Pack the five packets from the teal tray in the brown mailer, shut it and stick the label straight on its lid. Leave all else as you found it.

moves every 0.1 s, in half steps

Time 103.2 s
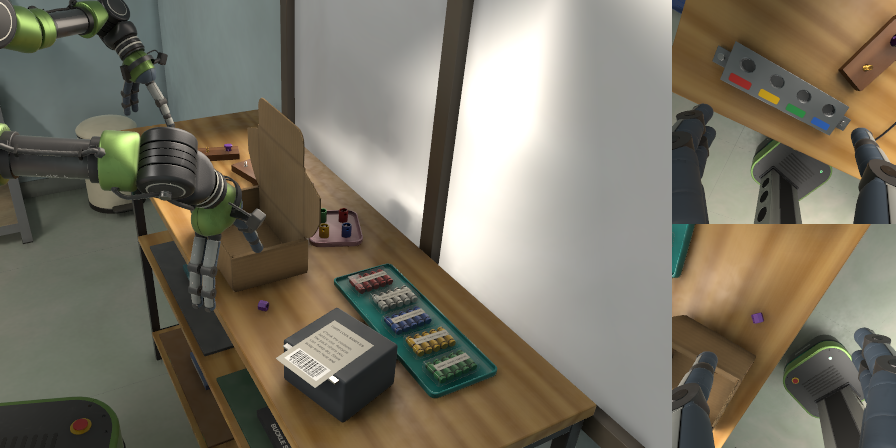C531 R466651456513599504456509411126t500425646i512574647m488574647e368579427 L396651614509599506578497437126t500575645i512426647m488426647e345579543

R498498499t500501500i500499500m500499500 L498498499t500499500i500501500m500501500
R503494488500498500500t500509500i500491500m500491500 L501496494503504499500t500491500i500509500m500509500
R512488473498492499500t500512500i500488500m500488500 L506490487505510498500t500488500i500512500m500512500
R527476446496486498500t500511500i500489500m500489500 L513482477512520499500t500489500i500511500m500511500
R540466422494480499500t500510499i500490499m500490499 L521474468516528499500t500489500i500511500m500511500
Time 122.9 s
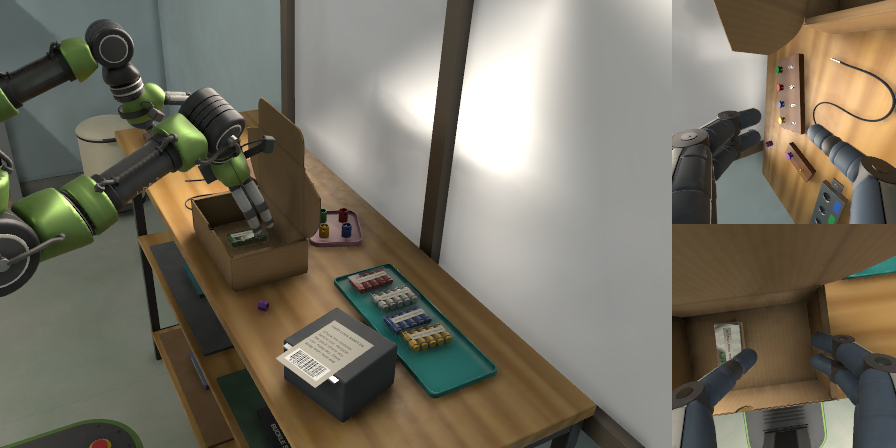C531 R473648493535593513542497409051t500465645i512534647m488533646e400612411 L435635556571559538448581472044t500532645i512470646m488470646e330609500

R591486383
R599492389500500500500
R605500394499500502500
R611508397498498504500
R615512403498498505500
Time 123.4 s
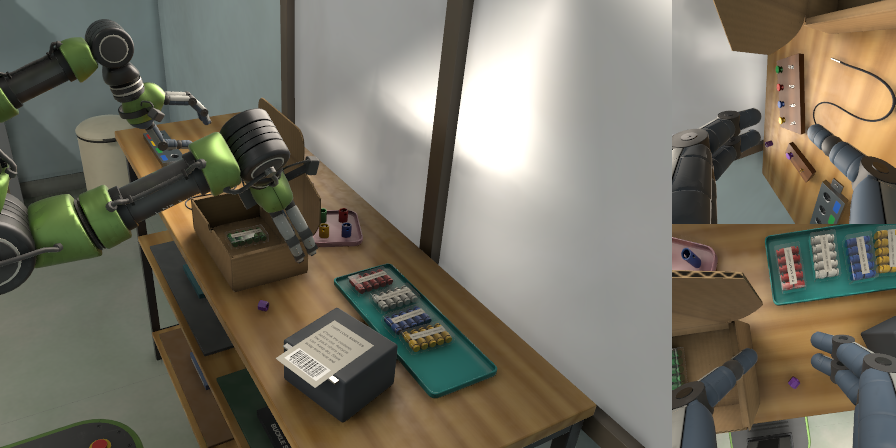C531 R493647471535593514542498409051t500465645i512534647m488533646e403612414 L435635556571559538448581472044t500532645i512470646m488470646e330609500

R618516409496498505500
R622518415
R625518419497498503500
R628518422
R628518427497500503500
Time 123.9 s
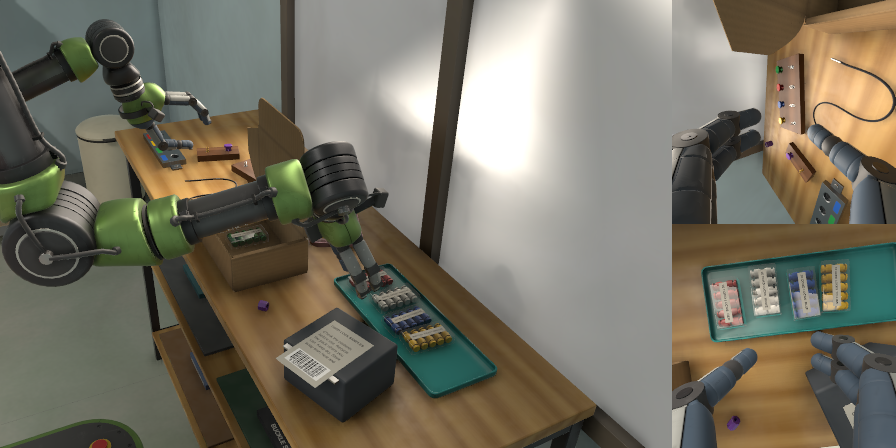C531 R517651455532594513543498410051t500465645i512534647m488533646e423610418 L435635556571559538448581472044t500532645i512470646m488470646e330609500

R627522433
R623530437497500501500
R607536450
R579540466
R548534482498500499500
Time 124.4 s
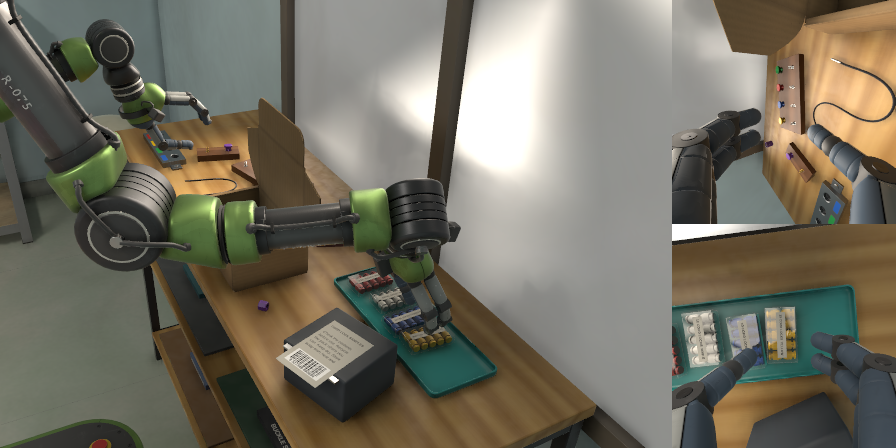C531 R541658443530595512544497410051t500465645i512534647m488533646e445603416 L435635556571559538448581472044t500532645i512470646m488470646e330609500

R523520493
hold
hold
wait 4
R497498501
R497498503
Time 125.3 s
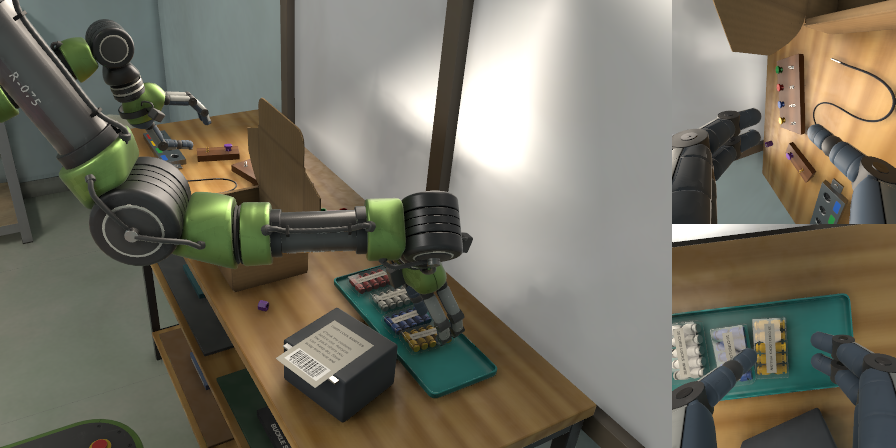C531 R544660442531594511544497410051t500465645i512534647m488533646e448602416 L435635556571559538448581472044t500532645i512470646m488470646e330609500

hold
hold
hold
R508514493500504500500
R515528487500508500500
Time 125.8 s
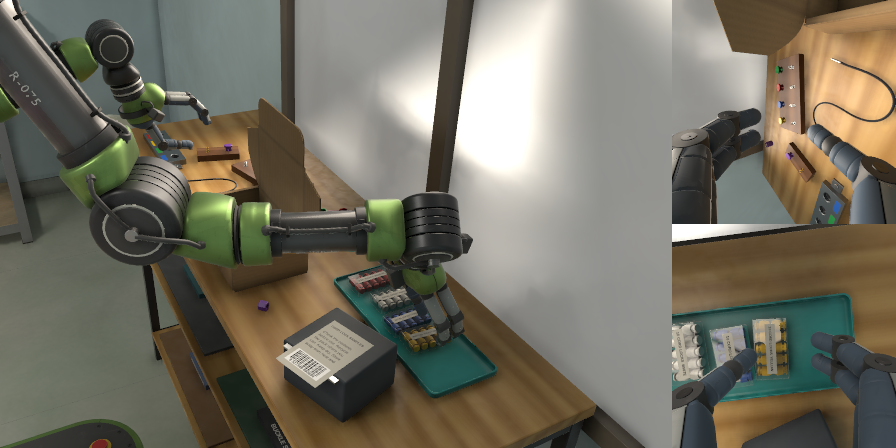C531 R544661442531595511543497410051t500465645i512534647m488533646e448602416 L435635556571559538448581472044t500532645i512470646m488470646e330609500

R515532487500508500500
R510526492
R507516490
R504508486
R506502483
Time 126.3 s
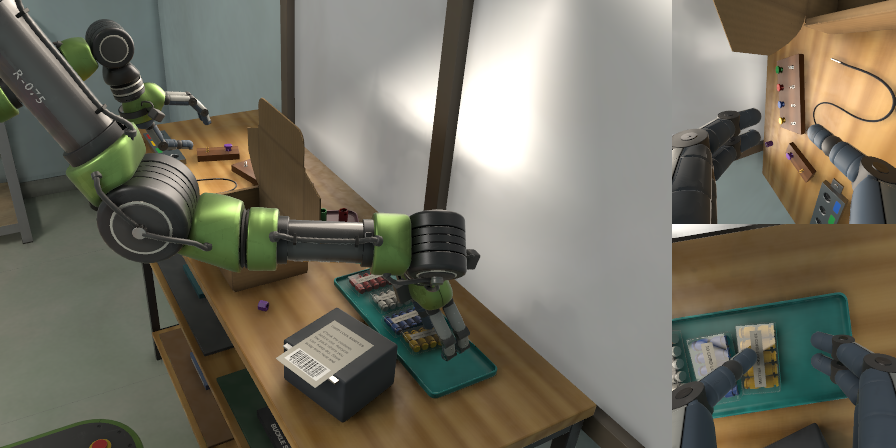C531 R547666440531594510540497408051t500465645i512534647m488533646e451600416 L435635556571559538448581472044t500532645i512470646m488470646e330609500

R505500480
R507500479
R507500479t500500501
R505496485
R501492494
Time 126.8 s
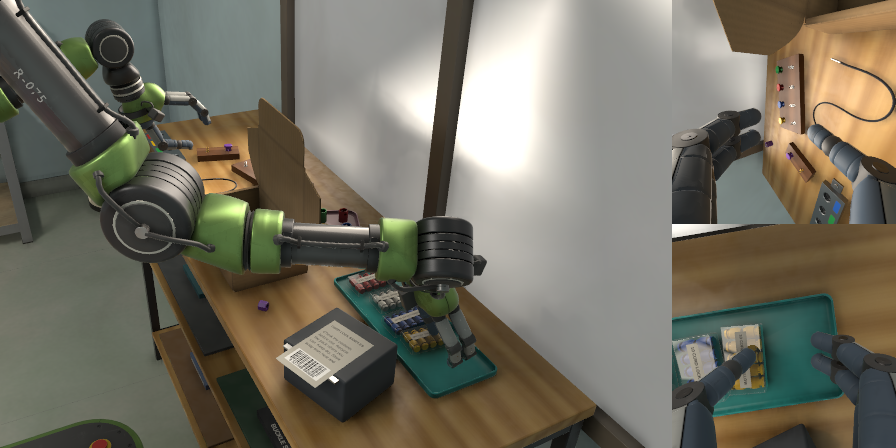C531 R548666436531595511540497408052t500464646i512534647m488533646e452599414 L435635556571559538448581472044t500532645i512470646m488470646e330609500

R494492508t500501500
R487494523
R482498534
R483500536
R488506527
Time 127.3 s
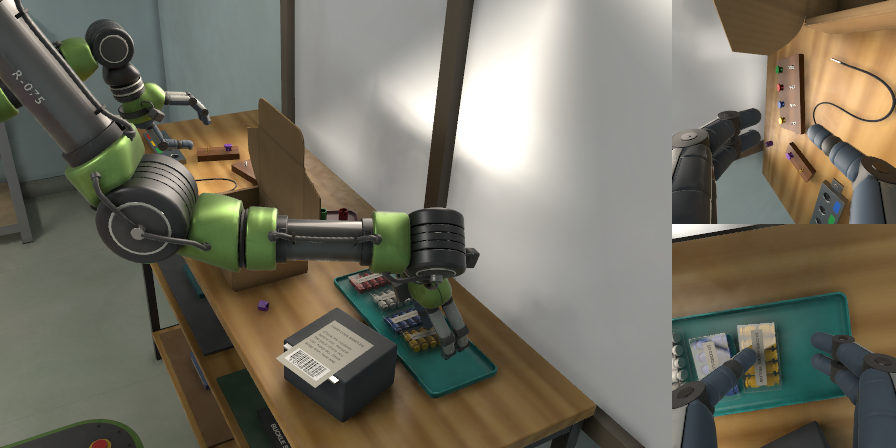C531 R546665441531595510540497408051t500465646i512534647m488533646e450600416 L435635556571559538448581472044t500532645i512470646m488470646e330609500

R493512516
R495518506
R495522502
R496522500
R496522498t500497501
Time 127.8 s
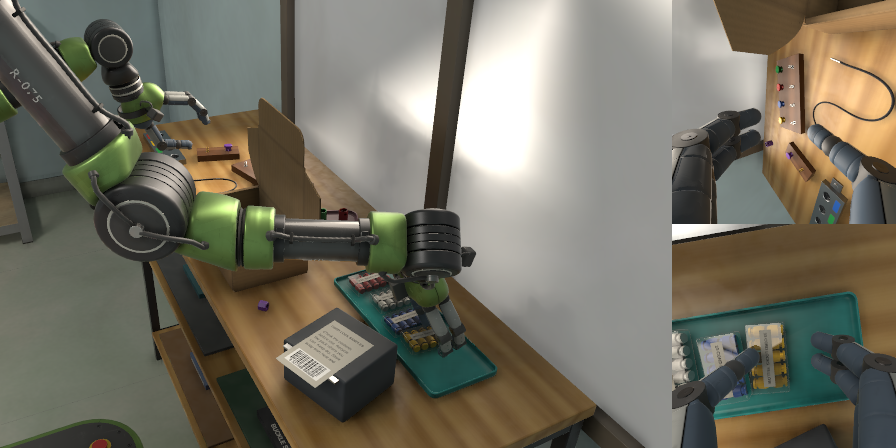C531 R546666442531594512540498408049t500468645i512534647m488533646e450600416 L434635556571559538448581472044t500532645i512470646m488470646e330609500

Rt500496501
hold
Rt500495502
Rt500495502
R496518498t500494502
R496510498
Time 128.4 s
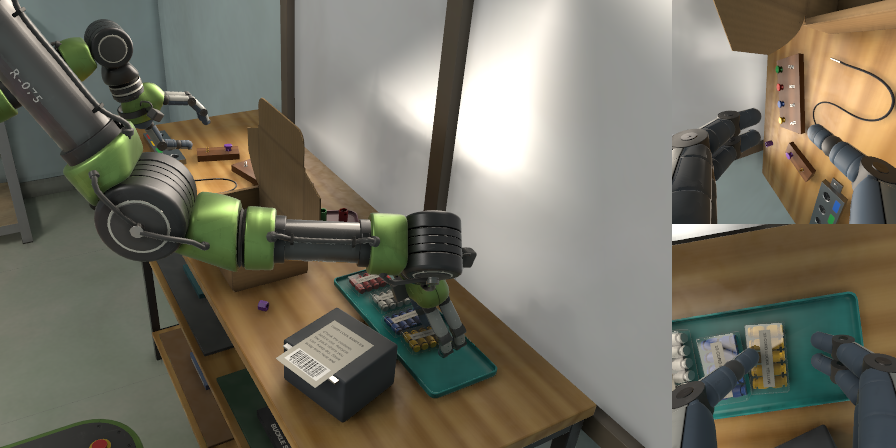C531 R546666442531594512540498409049t500467645i512534647m488533646e451600416 L434635556571559538448581472044t500532645i512470646m488470646e330609500

R496498500t500493502
R494484499
R491470500
R488462497
R486460496t500503499
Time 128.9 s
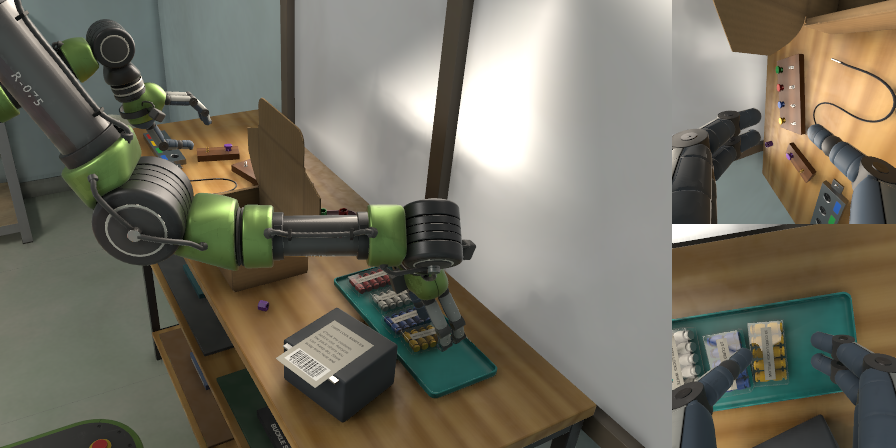C531 R545662442531595510540497408056t500461647i512534647m488533646e449601416 L435635556571559538448581472044t500532645i512470646m488470646e330609500

R491472496t500504499
hold
hold
Rt500501500
R497498501
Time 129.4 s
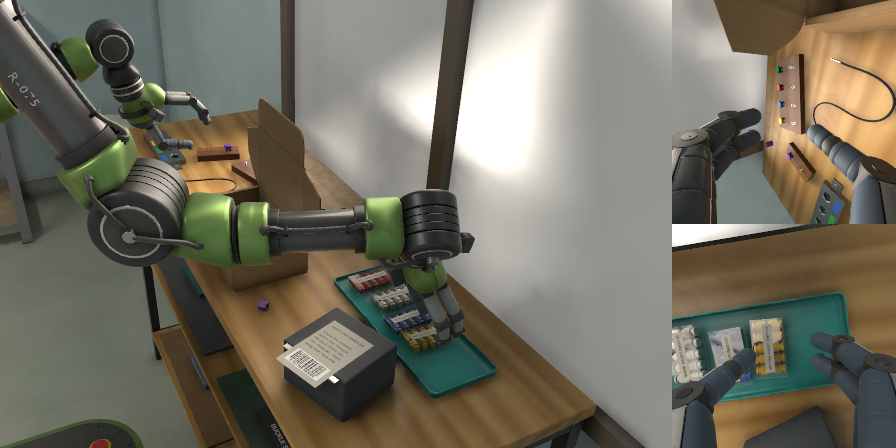C531 R544660442531595510540497408052t500464646i512534647m488533646e448602416 L435635556571559538448581472044t500532645i512470646m488470646e330609500

hold
R498500499
R502516495
R505532489
R504536491
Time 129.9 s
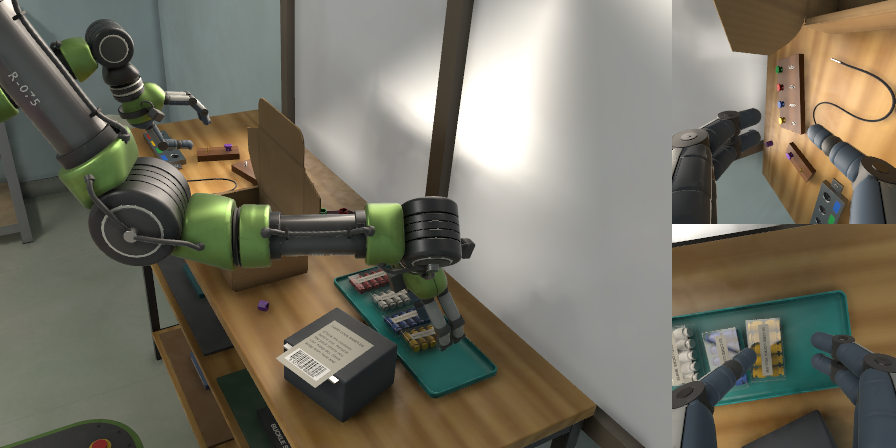C531 R545663441531595510540497408052t500465646i512534647m488533646e448602416 L435635556571559538448581472044t500532645i512470646m488470646e330609500

R503530493
R504516491
R504508486
R504500482
R505500480
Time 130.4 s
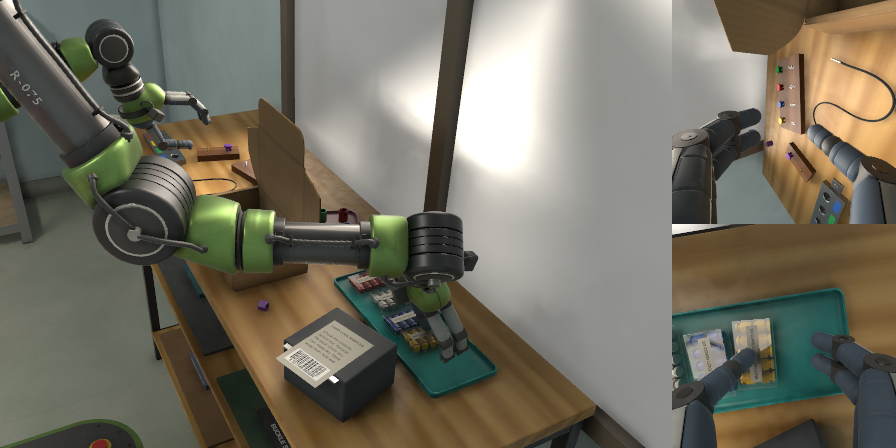C531 R546666438531594510540497408052t500464646i512534647m488533646e450601415 L435635556571559538448581472044t500532645i512470646m488470646e330609500

R507500479
R506500481
R505496485t500501500
R501492494
R494492508
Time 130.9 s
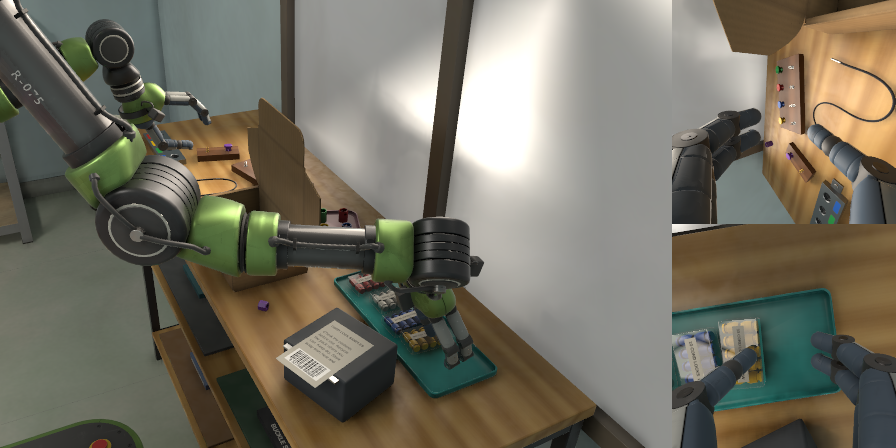C531 R547665435531595510540497408051t500465646i512534647m488533646e451600414 L435635556571559538448581472044t500532645i512470646m488470646e330609500

R489494524
R484498535
R483500536
R486508526
R491512516
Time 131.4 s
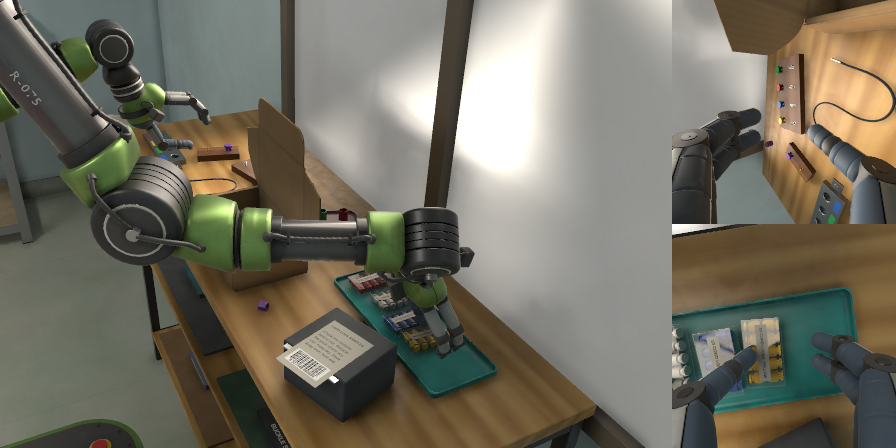C531 R545666441531595510540496408051t500465646i512534647m488533646e449601416 L435635556571559538448581472044t500532645i512470646m488470646e330609500

R495518506
R497522503t500499500
R497522501
Rt500496501
hold
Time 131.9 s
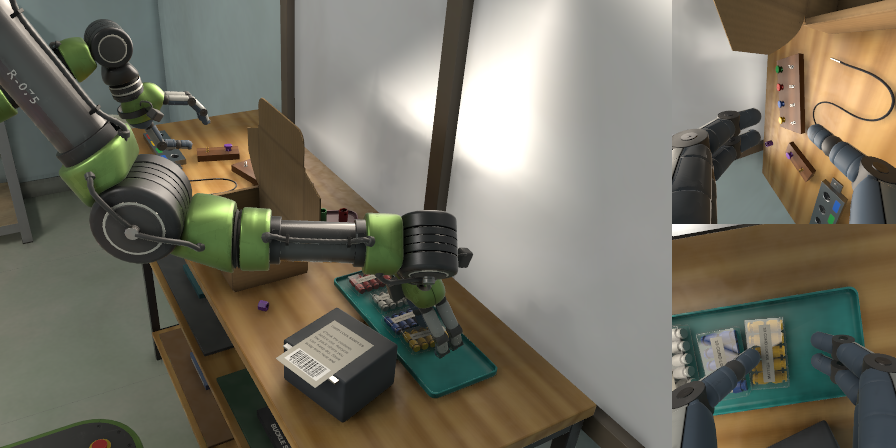C531 R544666442531594512540498409048t500468644i512534647m488533646e449601416 L434635556571559538448581472044t500532645i512470646m488470646e330609500

R497520497t500494502
hold
Rt500493502
R496518498
R496508498t500493502
R496498500t500492503
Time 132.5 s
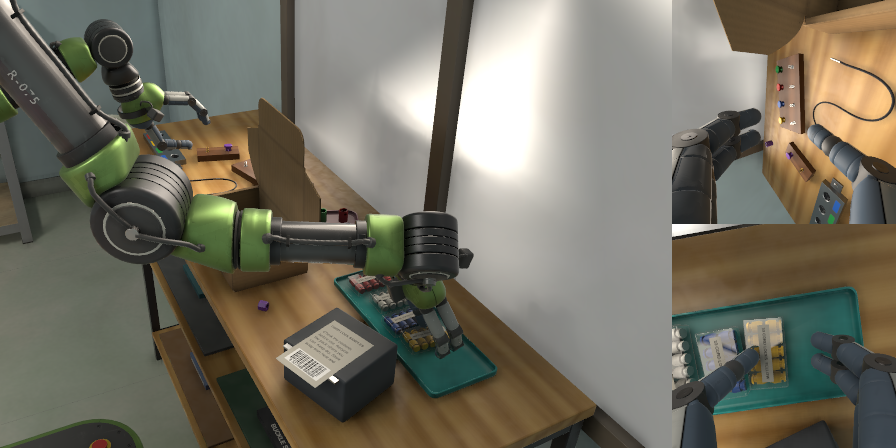C531 R545666442531594512540498408050t500467645i512534647m488533646e449601416 L434635556571559538448581472044t500532645i512470646m488470646e330609500

R494482499
R491470500t500493502
R488462497
R488462497t500503499
R488474497t500505498
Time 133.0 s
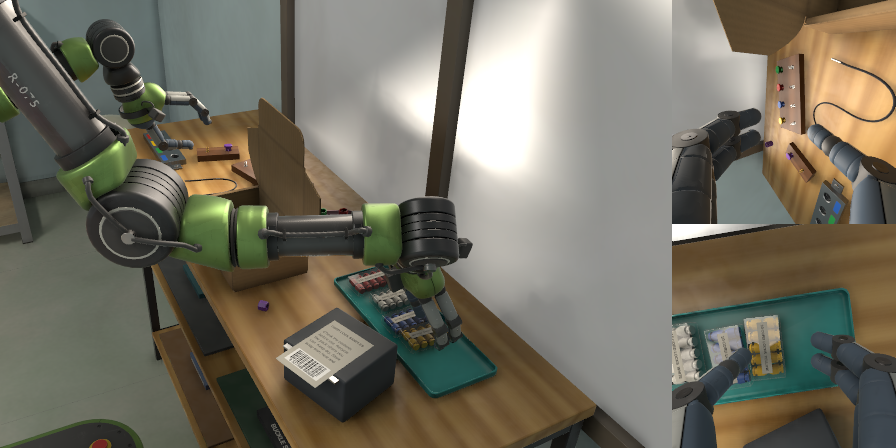C531 R543661441531594510540497409056t500460647i512534647m488533646e447602416 L435635556571559538448581472044t500532645i512470646m488470646e330609500

hold
hold
Rt500501500
hold
hold
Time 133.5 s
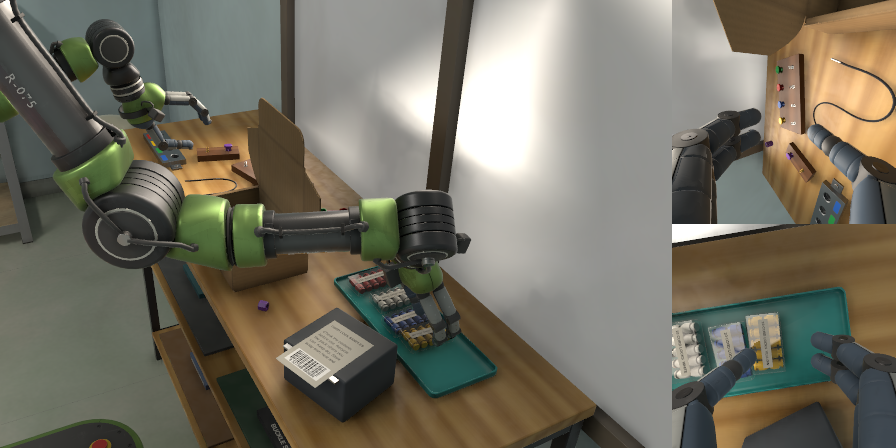C531 R543660441531595510540497408052t500465645i512534647m488533646e446603416 L435635556571559538448581472044t500532645i512470646m488470646e330609500

R507514499500498500500
R513532500500496500500
R515536500
R509530500
R506516492
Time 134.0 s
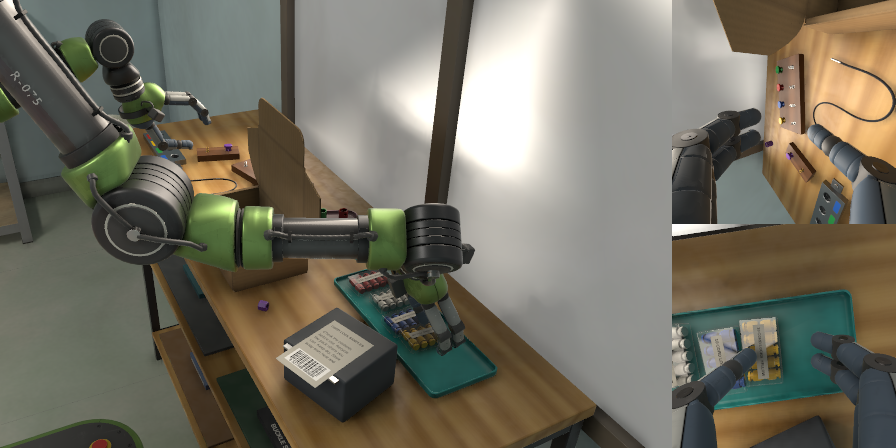C531 R545665441531595511542497409052t500465646i512534647m488533646e449601416 L435635556571559538448581472044t500532645i512470646m488470646e330609500

R507506485
R507502479
R508500477
R509500476
R509500476
